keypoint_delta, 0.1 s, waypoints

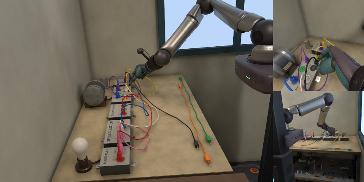R -65 480 1252, -66 74 -6, -12 -3 99, 3, tips 15 34 124, 16 58 125, 6 45 62, -10 43 56, -22 42 51. Base. Camera 580, -3 40 92, 100 8 0

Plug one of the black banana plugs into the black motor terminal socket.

R502507500493494504495495495t502512496i502488496m500500500r500500500l500500500 B499500500
